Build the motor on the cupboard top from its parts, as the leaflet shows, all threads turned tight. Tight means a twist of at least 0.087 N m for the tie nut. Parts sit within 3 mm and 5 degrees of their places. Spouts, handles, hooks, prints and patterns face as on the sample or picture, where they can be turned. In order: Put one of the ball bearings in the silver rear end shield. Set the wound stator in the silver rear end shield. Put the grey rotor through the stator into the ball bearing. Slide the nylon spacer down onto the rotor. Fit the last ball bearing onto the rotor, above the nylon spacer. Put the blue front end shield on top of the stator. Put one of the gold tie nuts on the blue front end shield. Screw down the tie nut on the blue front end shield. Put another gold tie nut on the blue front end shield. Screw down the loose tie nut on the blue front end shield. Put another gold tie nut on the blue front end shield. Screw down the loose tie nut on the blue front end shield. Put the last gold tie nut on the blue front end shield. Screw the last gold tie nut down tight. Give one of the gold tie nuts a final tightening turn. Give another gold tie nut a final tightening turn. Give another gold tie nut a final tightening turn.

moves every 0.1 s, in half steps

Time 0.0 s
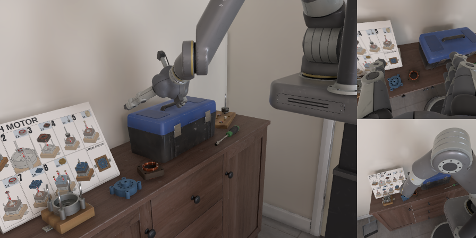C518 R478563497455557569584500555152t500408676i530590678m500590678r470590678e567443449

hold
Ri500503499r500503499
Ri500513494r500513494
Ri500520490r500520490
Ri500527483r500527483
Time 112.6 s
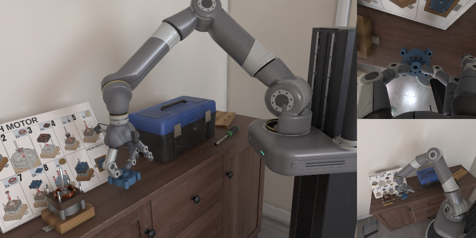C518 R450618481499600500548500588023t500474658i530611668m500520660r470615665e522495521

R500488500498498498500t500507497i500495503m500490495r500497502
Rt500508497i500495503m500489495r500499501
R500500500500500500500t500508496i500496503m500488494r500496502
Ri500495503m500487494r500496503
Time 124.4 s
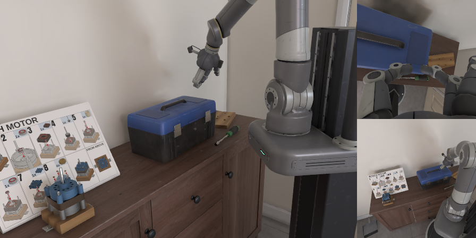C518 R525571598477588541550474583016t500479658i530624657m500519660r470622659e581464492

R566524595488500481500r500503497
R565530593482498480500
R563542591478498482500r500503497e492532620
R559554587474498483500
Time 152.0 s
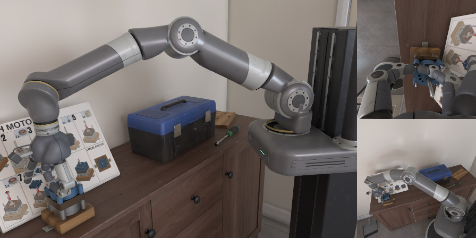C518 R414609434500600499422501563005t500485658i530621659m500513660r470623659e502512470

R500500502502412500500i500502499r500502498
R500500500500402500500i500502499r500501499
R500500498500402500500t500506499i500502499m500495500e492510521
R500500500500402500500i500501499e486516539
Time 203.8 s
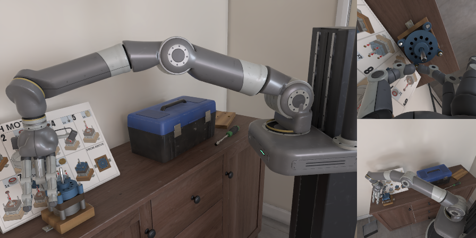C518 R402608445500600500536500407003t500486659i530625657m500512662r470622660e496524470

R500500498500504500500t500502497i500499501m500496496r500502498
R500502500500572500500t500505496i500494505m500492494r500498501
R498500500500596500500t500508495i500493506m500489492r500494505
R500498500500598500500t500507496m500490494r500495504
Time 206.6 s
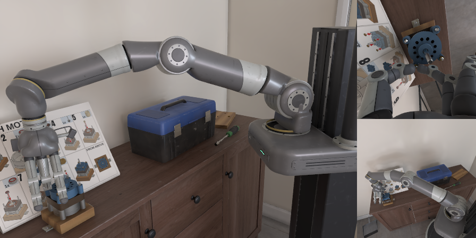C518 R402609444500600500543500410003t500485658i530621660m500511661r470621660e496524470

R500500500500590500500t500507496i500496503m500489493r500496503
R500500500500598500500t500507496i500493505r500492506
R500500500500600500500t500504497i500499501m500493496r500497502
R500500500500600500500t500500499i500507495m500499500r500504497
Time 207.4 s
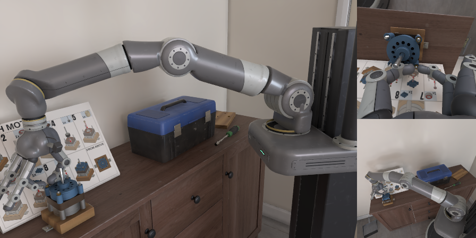C518 R402609445500600500436500423006t500484658i530617664m500513661r470622660e497524466

Rt500501500i500504497m500502500r500501499
Ri500505496m500501500
R500500500500488500500i500505495r500502498
R500500500500450500500i500504496r500503497
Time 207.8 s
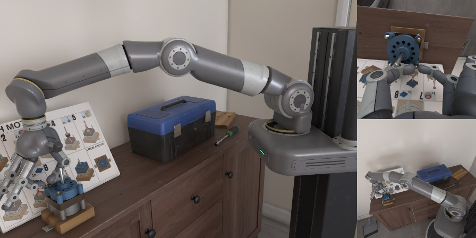C518 R401609444500600500439500420006t500484658i530621660m500514661r470621660e497524466

R500500500500416500500i500504497r500504496
R500500502500404500500r500505496
R502500502500402500500m500497500r500504497
R502500500500402500500m500494500
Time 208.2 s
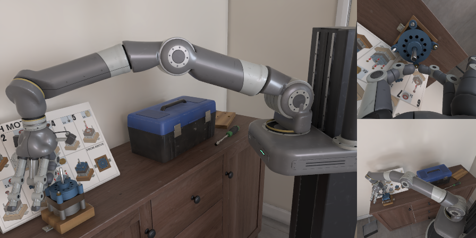C518 R402609444500600500505500400006t500484658i530624658m500513661r470624658e496524469

R500500500500402500500
R500500500500454500500t500501499m500498498
R498500500500538500500t500504498i500497503m500495496r500499501
R498500500500586500500t500507496i500493506m500491493r500495504
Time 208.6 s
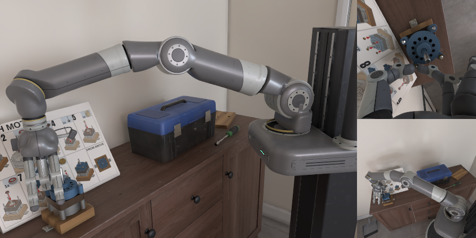C518 R402609444500600500532500405003t500485658i530624657m500511661r470623659e496524469

R500500500500598500500t500507496i500493506m500489493r500491507
R500500500500598500500t500505498i500497502m500493496r500495504
R500500500500598500500t500501499i500504497m500498499r500503497
R500500500500584500500t500499500i500506495m500501500
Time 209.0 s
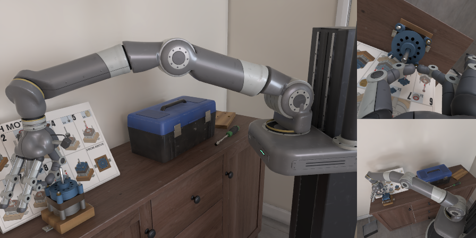C518 R401609444500600500458500409003t500485658i530619661m500511660r470617663e496524467

R502500500500514500500t500498500m500502500
R502500500500438500500r500503498
R500498502500406500500t500501500m500502500r500503498
R500500500500402500500i500501499m500499500r500503497
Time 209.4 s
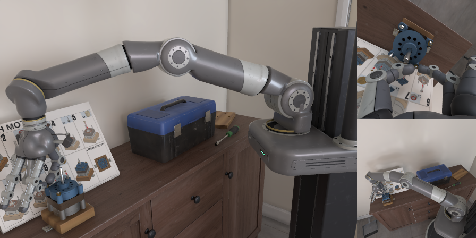C518 R401609444500600500483500402006t500484658i530624658m500513660r470623659e496524468

R500500500500402500500t500506500m500495500
R500500500500402500500t500501500
R500500500500440500500t500501499m500498498r500503497
R500500500500520500500t500503497i500496503m500494495r500502498
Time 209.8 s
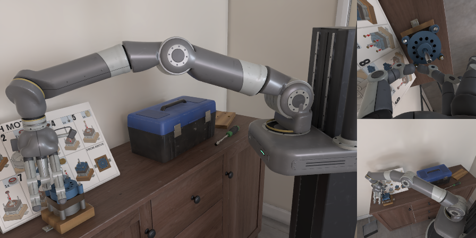C518 R402609444500600500545500411003t500485659i530624657m500511661r470620661e496525470

R500500500500580500500t500506496i500493506m500491494r500499501
R500500500500598500500t500507495i500492506m500489493r500495504
R500500500500598500500t500505497i500495504m500492495
R500500500500598500500t500502499i500502499m500497499r500501499
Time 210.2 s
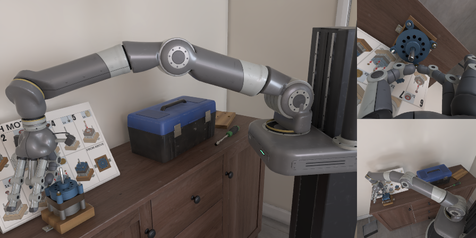C518 R401609444500600500479500402003t500485658i530616663m500511660r470614666e496525468

R500500500500592500500t500499500i500505496m500501500r500505496
R500500500500530500500t500498500m500502500
R502500500500450500500
R502498502500410500500
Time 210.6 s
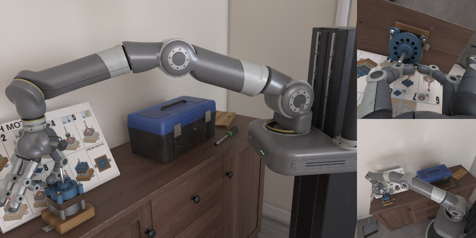C518 R401609444500600500460500408005t500484658i530621660m500512660r470616664e496524467

R500498500500402500500t500501500i500502498m500501500r500505496
R500500500500402500500t500506500i500503497m500495500r500508493
R500502500500400500500
R500500500500426500500t500500499m500495500
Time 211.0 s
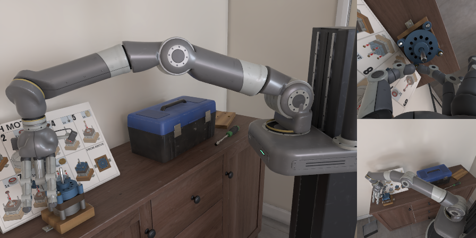C518 R401609445500600500535500407003t500486659i530624657m500512661r470622660e496524469

R500500500500504500500t500502498i500500501m500496497r500502498
R500502500500572500500t500505496i500497503m500492494r500498501
R500500500500596500500t500508495i500493506m500489493r500494505
R500500500500598500500t500507496i500494505m500490494r500495504
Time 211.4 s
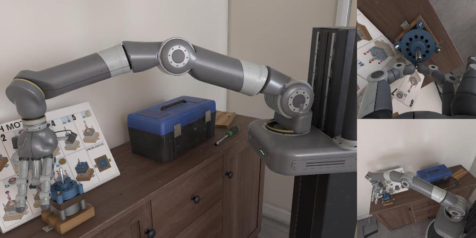C518 R401609444500600500502500400002t500485658i530621660m500511660r470617664e496524468

R500500500500598500500t500503499i500501500m500496498r500502499
R500500500500598500500t500499500i500505496m500501500r500506495
R500500500500546500500t500498500m500502500
R500500500500464500500
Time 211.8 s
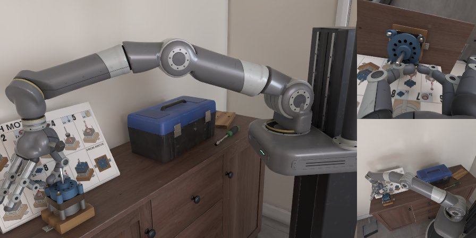C518 R401609444500600500445500416004t500485658i530623658m500512660r470619662e496525466

R500500502500414500500t500498500
R502500502500400500500t500500499m500502500r500502498
R502500500500402500500t500506499i500501499m500494499r500504496
R500498500500402500500m500499500
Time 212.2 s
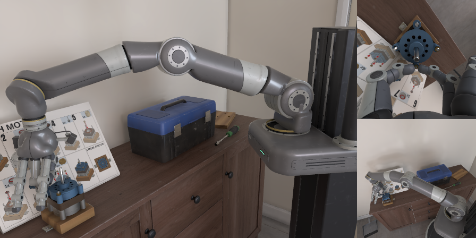C518 R402609444500600500513500401005t500484658i530624658m500512660r470622659e496524469

R500500500500416500500t500501500m500499500
R500500498500486500500t500502498i500498501m500495497r500499501
R500500498500562500500t500504496i500494505m500491494r500495505
R500500500500594500500t500506495i500493506m500489493r500493506
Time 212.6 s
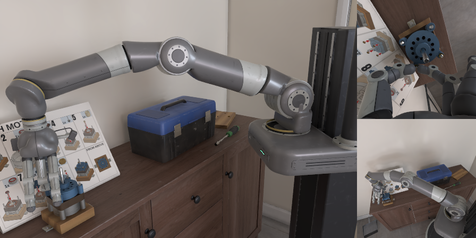C518 R402609444500600500525500403003t500485658i530622659m500511660r470623658e496525469

R500500500500598500500i500493505m500490494r500493506
R500500500500598500500t500503498i500499501m500495497r500499500
R500500500500598500500t500500501i500505496m500500501r500505496
R500500500500580500500t500498500m500502500
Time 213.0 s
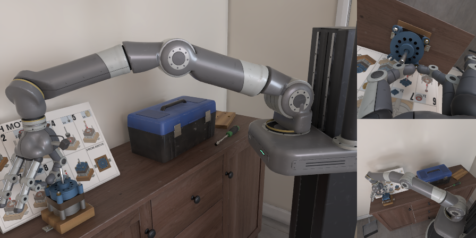C518 R401609444500600500451500413003t500485658i530619662m500511660r470619661e496525466

R500500500500540500500i500503497
Ri500501499
Rt500500499i500502499m500501500r500501499
Rt500501500i500502498
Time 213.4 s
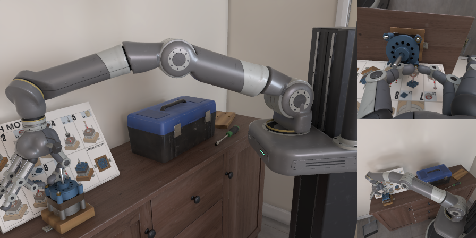C518 R401609444500600500436500423006t500484658i530623658m500513660r470623659e496525466

R500498500500480502500i500502498
R500498500500440502500r500502498
R502498500500412500500r500503497
R500500502500404500500
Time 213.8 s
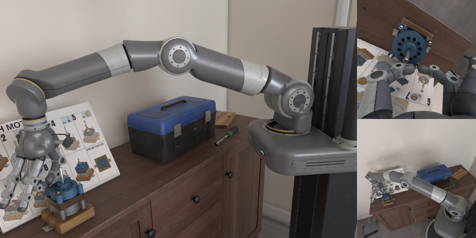C518 R402609444500600500481500402006t500484658i530624657m500513660r470622659e496524467

R500500502500402500500t500504500m500496500r500502498
R502500500500402500500t500501500m500495500
R502500500500408500500m500495500
R500500500500470500500t500502498i500499501m500497497
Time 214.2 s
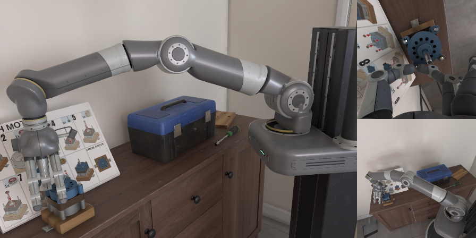C518 R402609444500600499546499411003t500485659i530624657m500511661r470621660e496524470

R500500500500550498500t500506496i500495504m500494495r500499500
R500500500500590498500t500508495i500493506m500490493r500495504
R500500500500600500500i500492506r500493506
R500500500502600500500t500504498i500498502m500494497r500499501
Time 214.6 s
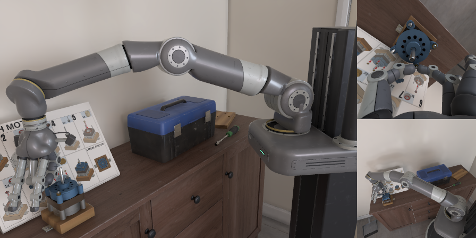C518 R402609444500600499481500402003t500486658i530617663m500511660r470614666e496524468

R500500500500598500500t500501500i500504497m500499500r500505496
R500500500500572500500t500498500i500505496m500501500r500506495
R500500500500496500500m500502500
R500500500500428500500
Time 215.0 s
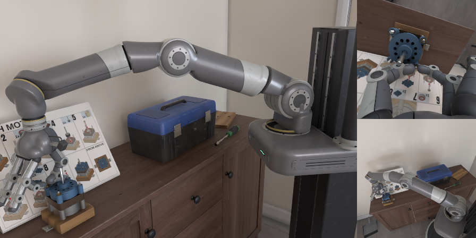C518 R401609444500600500459500409005t500484658i530621659m500512660r470617664e496524466

R500498502500404500500i500502498r500505496
R502498502500402500500t500503500i500503498m500497500r500508493
R502500500500402500500t500506500m500495500
R500500500500402500500i500501499m500495500
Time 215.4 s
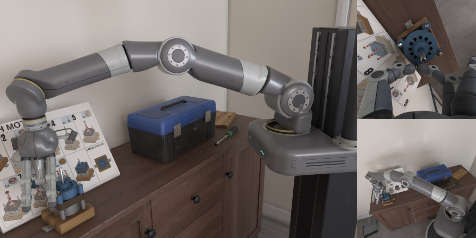C518 R402609445500600500534500406003t500486659i530625657m500512661r470622660e496524469

R500500500500456500500t500502498m500497497
R500502498500538500500t500503496i500497503m500492494r500499500
R500502498500584500500t500506495i500495504m500488492r500495504
R498500500500598500500t500507495i500493506r500492506
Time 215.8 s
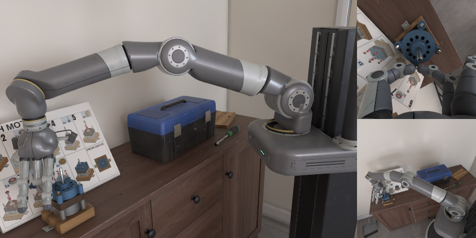C518 R402609444501600500504500400003t500485658i530619662m500511660r470616665e496524469

R498498500500600500500t500505497i500496504m500493496r500498502
R500498500500598500500t500501499i500502498m500498499r500505496
R500498500500582502500t500499500i500505496m500501500r500509493
R500498500500514502500t500498500m500502500
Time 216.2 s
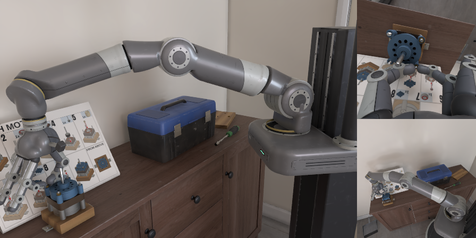C518 R401609444500600500445500417003t500485658i530617663m500512660r470616664e497524466

R500500500500438500500
R500502502500406500500m500502500
R500502502500402500500t500502500i500504496m500499500r500506495
R502498500500402500500t500506500i500504496m500495500r500506494
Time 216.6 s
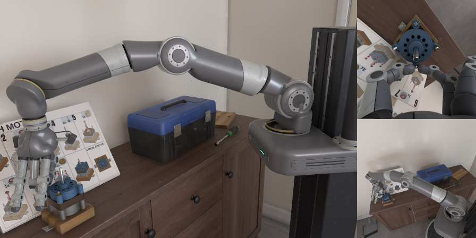C518 R402609444500600500511500401005t500485658i530621660m500513660r470621661e496524469

R502500500500402500500
R500500500500440500500t500501499m500499499
R500502498500520500500t500503497i500503497m500495496r500503497
R500502498500580500500t500505495i500499501m500491493r500499500
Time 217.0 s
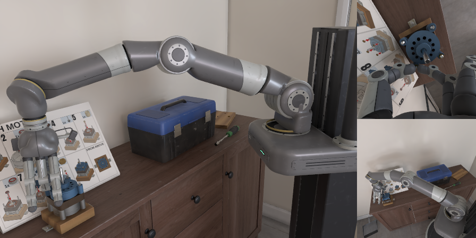C518 R402609445500600499527500404003t500486659i530620661m500512660r470619662e496524470

R500500500500598500500t500507495i500495504m500488493r500496503
R500498500500598500500t500506496m500491495
R500498500500598500500t500502499i500501500m500497499r500503498
R500498500500592500500t500499500i500504497m500501500r500507495
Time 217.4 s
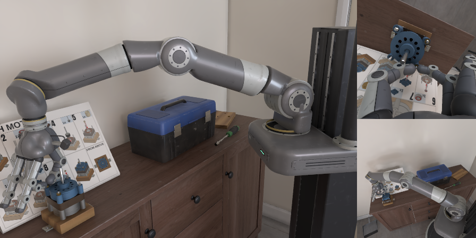C518 R401609444500600500453500412003t500486658i530618663m500512660r470613667e497524467

R500500500500528500500t500498500m500502500
R500500500500450500500
R500500502500410500500
R500500502500402500500i500503497r500503497
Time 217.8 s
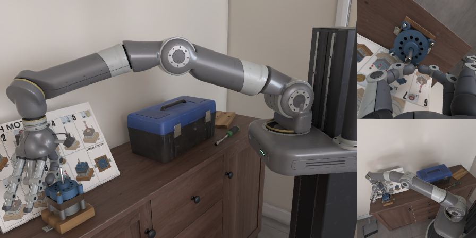C518 R401609445500600500489500401006t500484659i530620662m500513660r470619662e496524468

R502500500500402500500t500506499i500505495m500495500r500506495
R502500500500402500500
R500498500500428500500t500501500m500495500
R500500498500504500500t500502498i500505496m500496497r500500499
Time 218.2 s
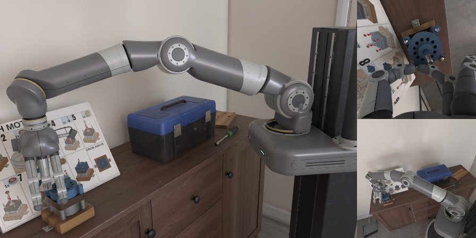C518 R402609445500600499544500410002t500486659i530619662m500511662r470624657e496524470

R500502498500570500500t500504496i500502499m500492494r500497503
R500502500500596500500t500508495i500497502m500489492r500493506
R500500500500600500500t500507496i500494505m500490494
R500500500500598500500t500503499i500499501m500496498r500498501
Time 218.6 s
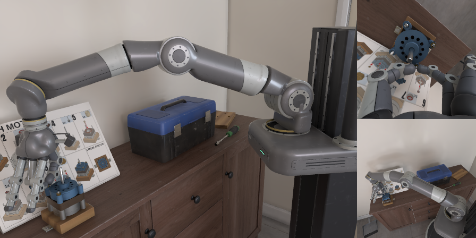C518 R402609444500600500474500403002t500486658i530617663m500511661r470616665e496524468

R500500500500596500500t500499500i500503498m500501500r500506495
R500500500500572500500t500498500m500502500
R500500500500530500500t500497500
Rt500499500i500502498m500502500r500504496
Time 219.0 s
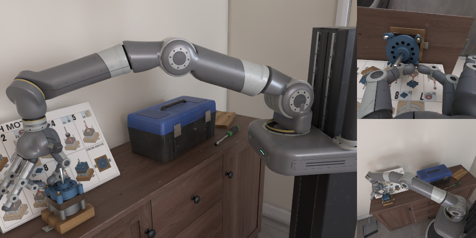C518 R401609444500600500437500423006t500484659i530620661m500513661r470622659e497524466

R500500502500500500500i500503497
Ri500503497r500503497
Ri500503497r500503497
R500498500500472500500i500502498r500503497
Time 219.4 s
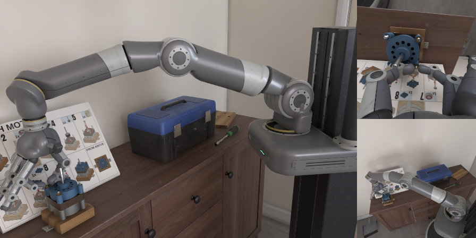C518 R401609445500600500439500421007t500484658i530623658m500514661r470621660e497524466

R500498500500432500500r500503497
R500500500500408500500r500503497
R500500500500402500500r500503497
R500500500500402500500t500506499m500494499r500505495
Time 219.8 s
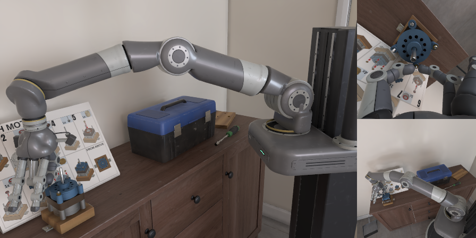C518 R401609444500600500504500400006t500484658i530624657m500514661r470619662e496524468

R500500502500404500500
R502500502500418500500t500500499
R502500500500486500500t500501498i500500501m500496497r500505495
R500500500500562500500t500504497i500495504m500492495r500502498
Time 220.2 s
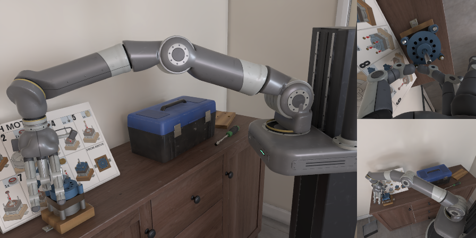C518 R402609445500600500534500406003t500485658i530624657m500511661r470619662e496524470

R498500500500594500500t500507496i500493506m500489493r500498502
R498500500500598500500i500493506r500497502
R500500500500598500500t500503498i500500501m500495497r500499500
R500500500500598500500t500499500i500505496m500501500r500503498
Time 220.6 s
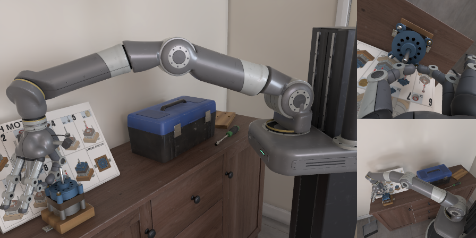C518 R401609444500600500460500409003t500485658i530619662m500511660r470615665e496524467

R500500500500560500500t500498500m500502500r500501500
R500500500500480500500
R500498500500422500500t500499500m500502500r500502498
R500498502500404500500i500501499r500506495
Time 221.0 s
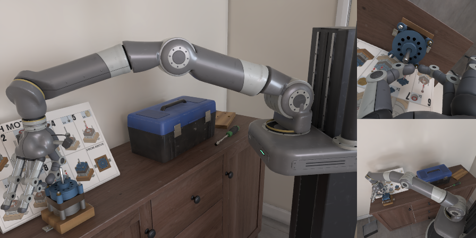C518 R401609445500600500480500402006t500484658i530623658m500513660r470616665e496524467

R500500500500400500500t500505500i500502498m500495500r500509492
R502500500500402500500
R502500502500408500500t500501500i500501499m500494500
R500500500500470500500t500502498i500499501m500496497
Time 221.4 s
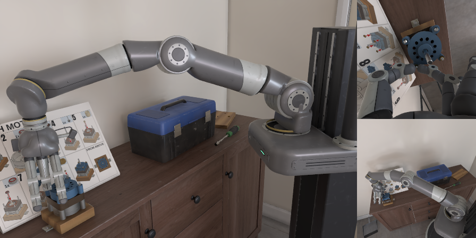C518 R402609445500600500546500411002t500485659i530625657m500511662r470621661e496524470

R500502500500550500500t500504496i500494505m500492494r500500499
R498502500500590500500t500508495i500493506m500489492r500496503
R500500500500600500500i500492506r500494505
R500500500500598500500t500504497i500498501m500493496r500500501
